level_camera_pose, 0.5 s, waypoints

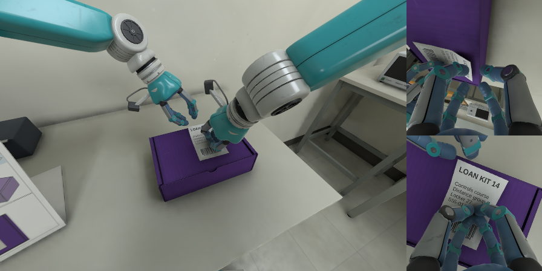R 26 286 286, -34 86 38, 93 35 3, 5, tips 0 -10 123, 10 0 123, 0 9 123, -9 0 123. L -43 260 344, 53 84 -8, -77 52 36, 25, tips 0 19 123, 19 0 123, 0 -19 123, -19 0 123. Base. Head -3 44. Camera 375, 0 70 72, 100 0 0
R507571321466586538593535503005t500500500i500500500m500500500r500500500 L489565336553584492423552536025t500500500i500500500m500500500r500500500 B500500500 E500500

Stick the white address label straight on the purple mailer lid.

R507573321465586537593536503018m500512505r489500504 L475554326522598495410522538030t500501500i502500500m500497500r498500500 E497500
